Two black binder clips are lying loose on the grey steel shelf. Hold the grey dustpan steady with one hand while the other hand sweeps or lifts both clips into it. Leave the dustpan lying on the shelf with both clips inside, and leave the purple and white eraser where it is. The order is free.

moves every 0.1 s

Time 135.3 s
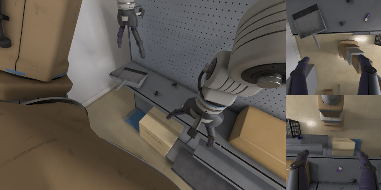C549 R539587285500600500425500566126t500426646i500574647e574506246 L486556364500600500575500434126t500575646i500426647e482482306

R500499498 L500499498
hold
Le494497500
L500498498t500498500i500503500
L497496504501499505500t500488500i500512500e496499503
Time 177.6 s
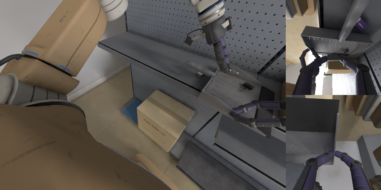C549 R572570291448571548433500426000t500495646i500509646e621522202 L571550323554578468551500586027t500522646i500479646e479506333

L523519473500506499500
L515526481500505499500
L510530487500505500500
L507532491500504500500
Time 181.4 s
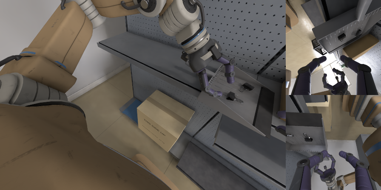C549 R576551272448571548432501427030t500477646i500523646e622515184 L560555304569566470569453555036t500526646i500474647e460514343

L495504495502503497500
hold
R499499500
hold
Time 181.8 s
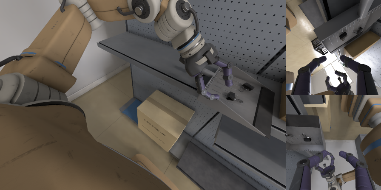C549 R576549269448571548432500426030t500476646i500523646e622515181 L559556303570565469569450552036t500526646i500474647e458515344

hold
hold
L499499499
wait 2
L502509497
L505518494
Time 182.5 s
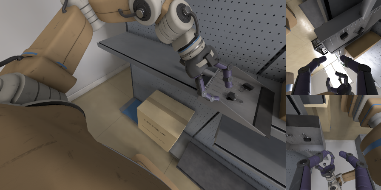C549 R576549269448571548433500426030t500476646i500523646e622515182 L560559302570565469569450552036t500526646i500474647e459516344

R499499499 L507524492
L507525492
L506522493
L504516495
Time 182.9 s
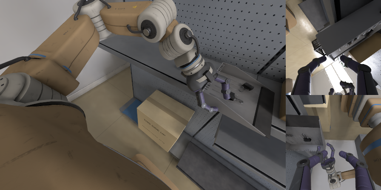C549 R576550269448571548433500426030t500476646i500523646e622515181 L563569299570565469569451552036t500526646i500474647e464522345

L502509497
hold
hold
hold
Lt500495500i500505500
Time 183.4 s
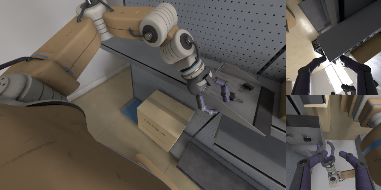C549 R576549269448571548433500426030t500476646i500523646e622515181 L563570299570565469569450552036t500526646i500474647e465523345

hold
Lt500495500i500505500
Lt500495500i500505500
Lt500495500i500505500
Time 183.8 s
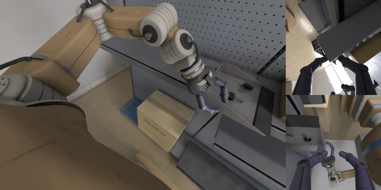C549 R576550269448571548433500426030t500476646i500523646e622515181 L563570299570565469569450552023t500520646i500480647e465523345

Lt500495500i500505500
Lt500495500i500505500
Lt500495500i500505500
Lt500495500i500505500
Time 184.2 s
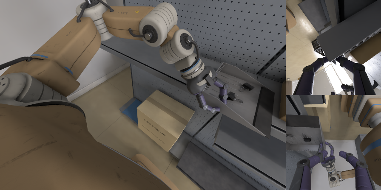C549 R576550269448571548433500426030t500476646i500523646e622515181 L563570299570565469569450552012t500513646i500485647e465523345

Lt500495500i500505500
Lt500495500i500505500
Lt500495500i500502500
Lt500495500i500500499
Lt500491496i500514494
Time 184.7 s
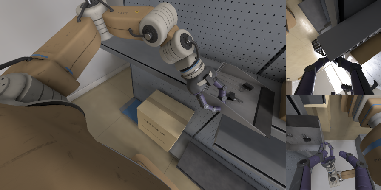C549 R576550269448571548433500426030t500476646i500523646e622515181 L563570299570565469569450552003t500508647i500488647e465523345

Lt500483490i500528484
Lt500477484i500538475
Li500537476
hold
L499497499501499499500t500477486i500536477
hold
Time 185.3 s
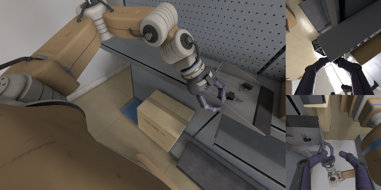C549 R576550269448571548433500426030t500476646i500523646e622515181 L563570299569565469569451553000t500507645i500490646e465523345

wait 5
L498498500
hold
hold
hold
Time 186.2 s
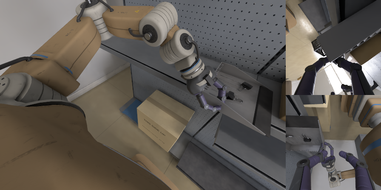C549 R576549269448571548433500426030t500476646i500523646e622515181 L563570299570565469569451553000t500507645i500490646e465523345

L499489500
L499480500
L499471500
L499468499
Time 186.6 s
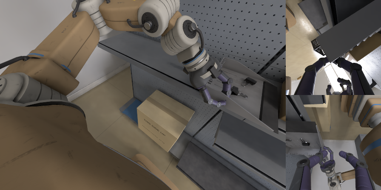C549 R576549269448571548433500426030t500476646i500523646e622515181 L563562299570565469569451553000t500507645i500490646e464519344

L499471499e498483495
L498477499e498485495
L498487499
L499494500
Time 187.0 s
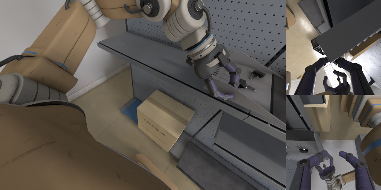C549 R576549269448571548433500426030t500476646i500523646e622515181 L563555299570565470569451553000t500507645i500490646e464513342

hold
hold
hold
hold
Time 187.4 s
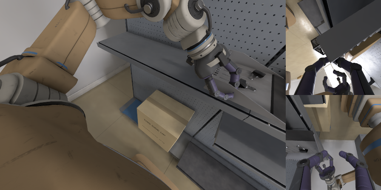C549 R576549269448571548433500426030t500476646i500523646e622515181 L563555299570565469569451553000t500507645i500490646e464513342

hold
L498499499
L498499499501500498500
hold
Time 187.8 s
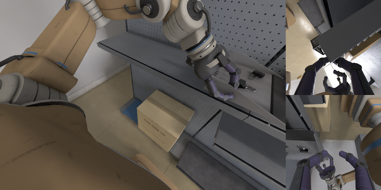C549 R576549269448571548433500426030t500476646i500523646e622515181 L563555299570564469569450553000t500507645i500490646e464514342

hold
L495497503501497499500
L491496507501494499500
L486494512501490499500
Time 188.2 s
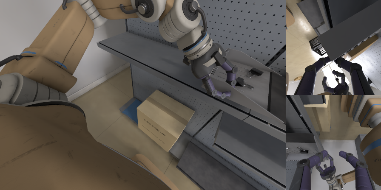C549 R576549269448571548433500426030t500476646i500523646e622515181 L561555301572564473566450557000t500507645i500490646e462513343

L482493516501487499500
L479493519501484500500
L479494520501483500500
L479494522501482499500
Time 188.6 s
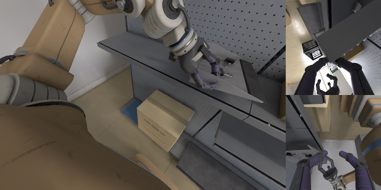C549 R576549269448571548433500426030t500476646i500523646e622515181 L554553309576565490551450570000t500507645i500490646e454511343

L479494524501482499500
L478495525501482500500
L478496526501482500500
L479497527501482500500e487492496
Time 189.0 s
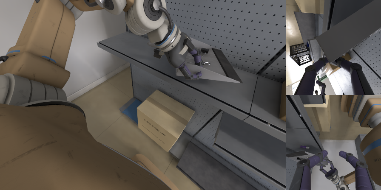C549 R576549269448571548433500426030t500476646i500523646e622515181 L545551321576564510531450581000t500507645i500490646e447508342

L480498527501482499500e489492496
L481498527501483500500e493493496
L481498528501482500500e495494496
L480498530501482500500e495495496
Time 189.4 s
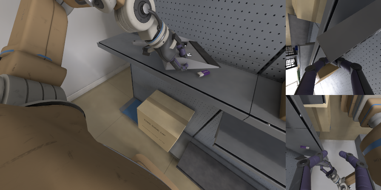C549 R576549269448571548433500426030t500476646i500523646e622515181 L537551333571564528510451586000t500507645i500490646e443505340

L480498532501482500500e493492495
L479498535501482500500e491488492
L479498535502482500500e492486491
L479498536502482500500e494486490
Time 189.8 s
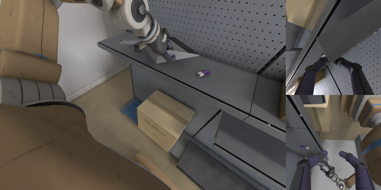C549 R576549269448571548433500426030t500476646i500523646e622515181 L529552348562564546488451586000t500507645i500490646e438502338

L479498536501482500500e497489492
L479498536501482500500e498489492
L479498537501482501500e502491494
L478497539501482501500e503495497
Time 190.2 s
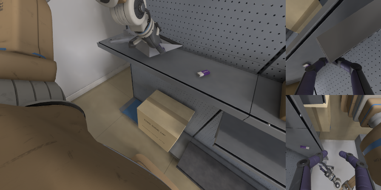C549 R576549269448571548433500426030t500476646i500523646e622515181 L520552364548565559467451581000t500507645i500490646e436498335

L477498540501482501500e503495497
L475498543502482500500e504497498
L475497543502482500500e506500501
L477498539501483501500e508502503
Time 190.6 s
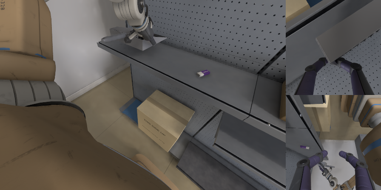C549 R576549269448571548433500426030t500476646i500523646e622515181 L510552383532565569447451570000t500507645i500490646e436497334

R499499499 L478499537501484501500e510503504
L481500532502487501500e510503504
L483501527502489501500
L485502524501490501500
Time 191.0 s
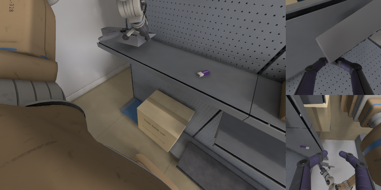C549 R576550269448571548433500426030t500476646i500523646e622515181 L502553396519565574436451559000t500507645i500490646e438499336

L485503523501490500500
L486507521501491501500
L489512517501493501500
L492518511501495501500
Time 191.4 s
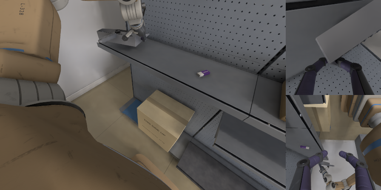C549 R576550269448571548433500426030t500476646i500523646e622515181 L497557405510565576429451551000t500507645i500490646e440501338

L496522505
L498523500
L499521498
L500518498
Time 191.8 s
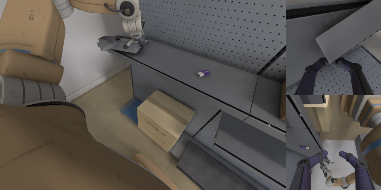C549 R576550269448571548433500426030t500476646i500523646e622515181 L496567406509565576429451550000t500507645i500490646e440506340

L500513498
L499506498501500502500
hold
L500498498
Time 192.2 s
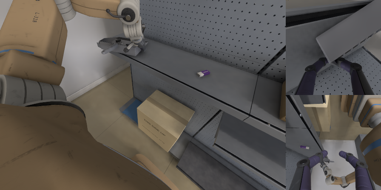C549 R576550269448571548433500426030t500476646i500523646e622515181 L496570406508564576429450550000t500507645i500490646e441508341

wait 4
L500497499
hold
hold
L500498498
hold
L500498498500500500500t500487493i500519491
Lt500501500i500501500
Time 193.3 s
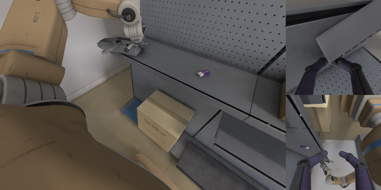C549 R576550269448571548433500426030t500476646i500523646e622515181 L497570406509565576429451550000t500507645i500490646e441508341

Lt500502500i500498500
Lt500504500i500496500
Lt500504500i500495500
hold
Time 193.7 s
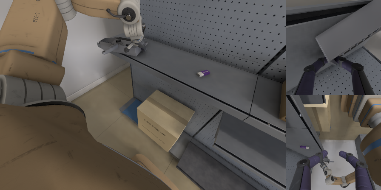C549 R576550269448571548433500426030t500476646i500523646e622515181 L497570406509564576429450550008t500511646i500487646e441508341

L499499499t500504500i500499500
Lt500503500
L498493497t500512500i500491500
L497483492
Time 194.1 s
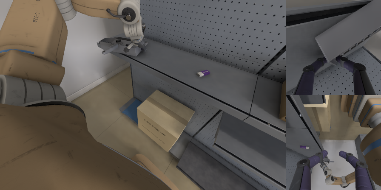C549 R576550269448571548433500426030t500476646i500523646e622515181 L496569405508564576429450550016t500516646i500484646e441508341

L494472485
L491462478
L488460471e490473482
L487461465e490466475
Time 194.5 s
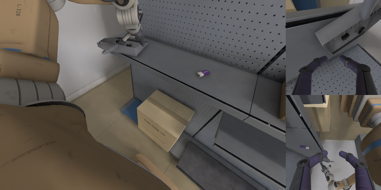C549 R576550269448571548433500426030t500476646i500523646e622515181 L493556397509564576429451550032t500525646i500476646e437500336

L487468466500500501500e491470476
L489477472e493481483
L492485481
L496494491
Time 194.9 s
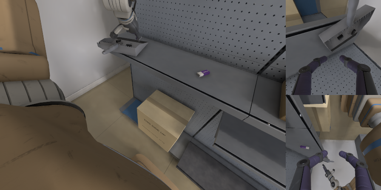C549 R576549270448571548433500426030t500476646i500523646e622515182 L489546387509564576429450550032t500525646i500476646e432491329

L498498497
L499499499
hold
hold
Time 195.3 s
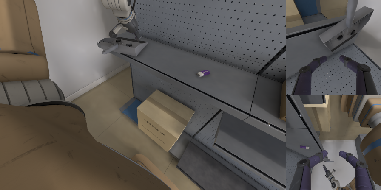C549 R576549269448571548433500426030t500476646i500523646e622515181 L489546386508564576429450550032t500525646i500476646e432491329

hold
hold
hold
hold
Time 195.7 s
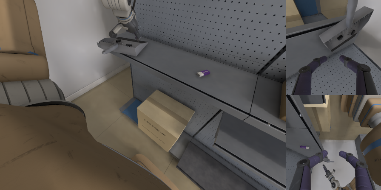C549 R576549269448571548433500426030t500476646i500523646e622515181 L489546386508564576429450550032t500525646i500476646e432491329

done
